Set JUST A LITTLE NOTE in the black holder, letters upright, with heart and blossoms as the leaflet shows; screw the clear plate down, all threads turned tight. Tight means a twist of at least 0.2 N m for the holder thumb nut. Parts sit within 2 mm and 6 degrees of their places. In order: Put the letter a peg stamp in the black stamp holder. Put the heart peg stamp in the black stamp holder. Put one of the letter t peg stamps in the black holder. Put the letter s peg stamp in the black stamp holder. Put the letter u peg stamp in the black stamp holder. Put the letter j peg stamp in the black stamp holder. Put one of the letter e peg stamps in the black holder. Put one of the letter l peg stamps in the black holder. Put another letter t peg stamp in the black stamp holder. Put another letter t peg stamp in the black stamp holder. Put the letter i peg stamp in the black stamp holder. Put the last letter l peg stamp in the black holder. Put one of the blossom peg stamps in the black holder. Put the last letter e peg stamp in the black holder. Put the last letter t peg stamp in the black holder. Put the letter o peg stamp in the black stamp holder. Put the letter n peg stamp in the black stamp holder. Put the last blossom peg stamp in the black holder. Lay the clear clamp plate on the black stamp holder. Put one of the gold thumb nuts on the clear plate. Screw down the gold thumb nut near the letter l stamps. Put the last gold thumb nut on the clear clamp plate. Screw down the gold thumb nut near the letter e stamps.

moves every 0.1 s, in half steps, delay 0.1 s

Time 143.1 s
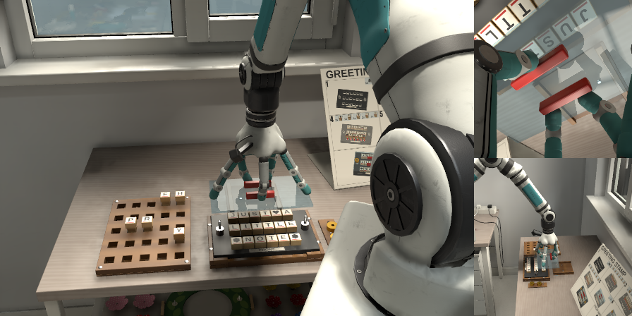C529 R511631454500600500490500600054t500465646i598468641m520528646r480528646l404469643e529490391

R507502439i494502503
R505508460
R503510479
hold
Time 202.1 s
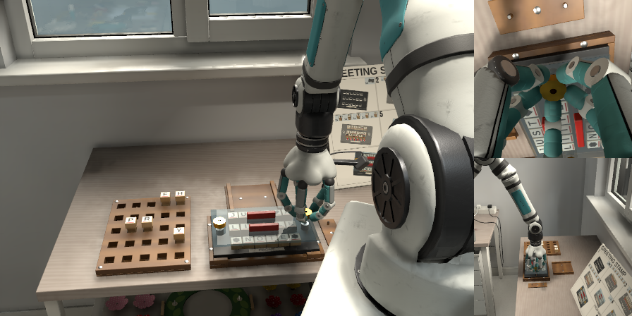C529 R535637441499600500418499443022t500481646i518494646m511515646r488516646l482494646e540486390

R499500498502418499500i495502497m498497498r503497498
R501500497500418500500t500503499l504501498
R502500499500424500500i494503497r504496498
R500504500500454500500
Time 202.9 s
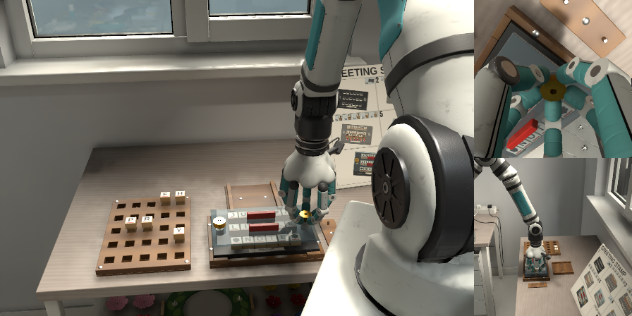C529 R535639441500600500485500401022t500482646i518494646m511515645r489516646l483494646e540487391

R501500497501532502500t500507496i488504493m494492495r507491494l510503495
R499500498500562500500t500508496i487505493m493491495l511503494
R499498498499590498500r507490494
R499498498500604500500t500507497i489505494m495493496r506492495l510502495
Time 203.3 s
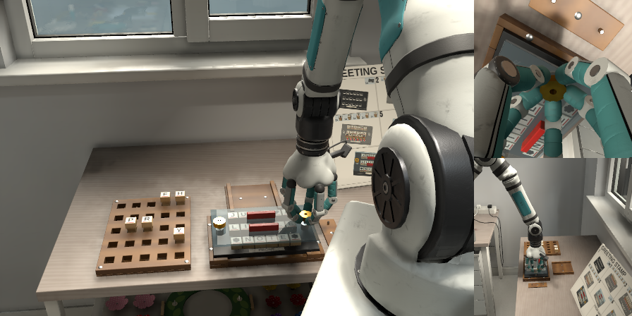C529 R535639441499600500468500405020t500482646i517494646m511515645r489515646l483495646e540487391

R499498498500606500500t500508496i488506493m494492494r507491494l511503494
R499498498500604500500
R499500498500604500500
R499498498500606500500
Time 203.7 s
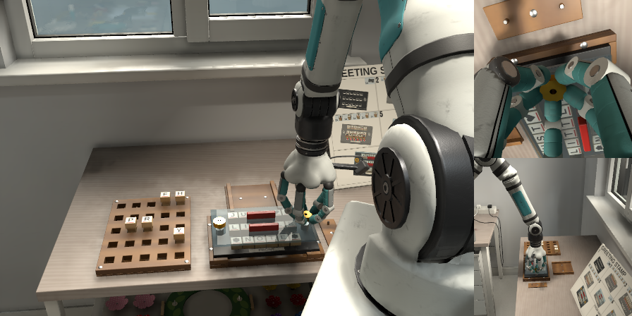C529 R535639441500600500407500463020t500482646i517494646m511514645r489515645l483495646e540487391

R499498498500606500500
R499498498500604500500
R499498498500604500500
R500498500500606500500i488507493m494492495l511502494
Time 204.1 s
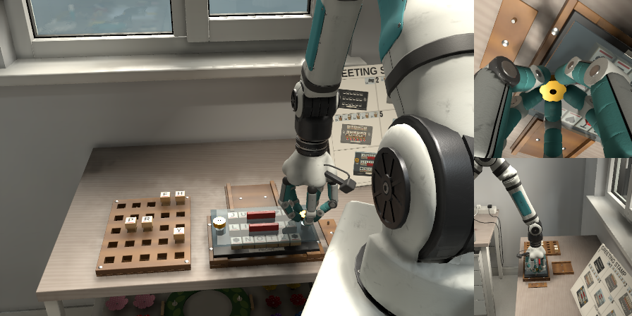C529 R535639441500600500405500531020t500482646i517494646m511514645r489515645l483495646e540487391

R500498500501606502500
R500498500501604502500
R499498498500604500500
R499500498500604500500
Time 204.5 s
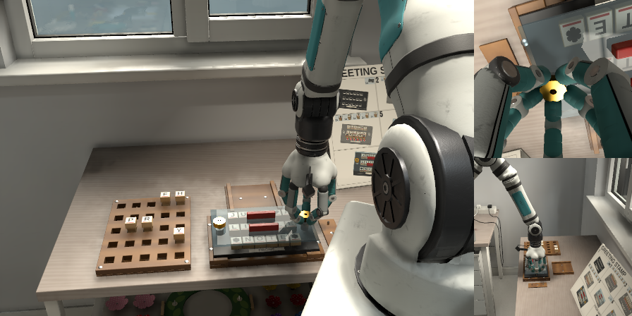C529 R535639441500600500455500589020t500482646i517494646m511514645r489515645l483495646e540487391

R500500500500606500500
R500498500500606500500
R500498500500604500500
R500500500500604500500
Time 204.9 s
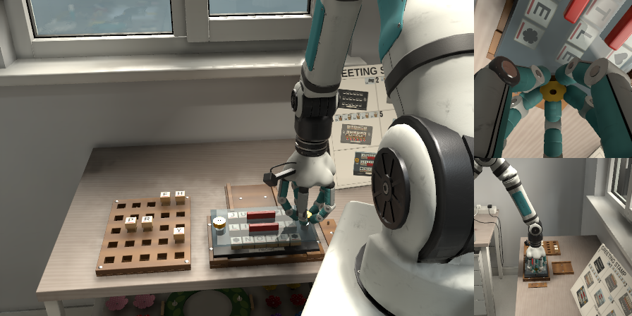C529 R534639441500600500541500591020t500482646i517494646m510515645r489515645l483495646e540488391

R502500499500606500500
R501498497500606500500
R501498497500604500500
R501500497500604500500
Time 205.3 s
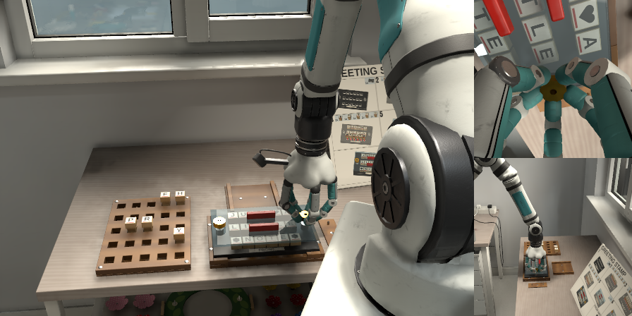C529 R534639441500600500590500544020t500482646i517494646m511515645r489515645l483495646e540488391

R501500497500606500500
R501498497500606500500
R501500497500604500500i488507493r507490494l511501495
R501500497500604500500
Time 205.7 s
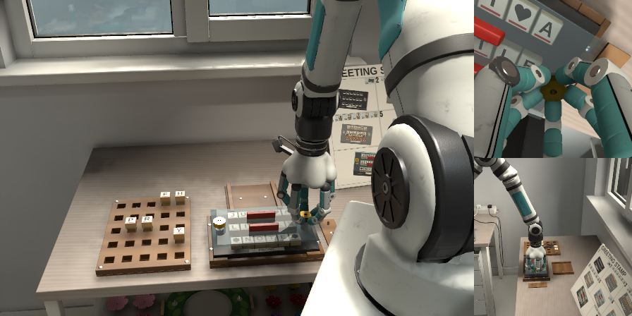C529 R534639441499600500590500457020t500483645i517494646m511515645r489515645l483495645e540488391

R501498497500604500500
R501500497500584500500
R499500498500544500500
hold
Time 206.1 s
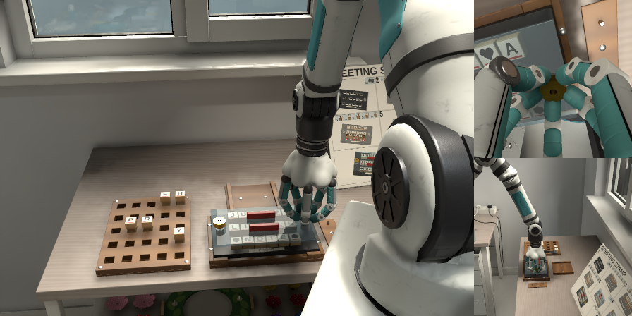C529 R535639441499600500539500408020t500482646i517495646m510515645r489515645l483494646e540488391

hold
R501498497499496498500t500506497i490505495m495494497r506493496l509502496
R501500497499490498500t500502499i496502499m498498499r503497499l503501499
R499500498500484500500t500499500i501500500m501500500r500500499l500500499
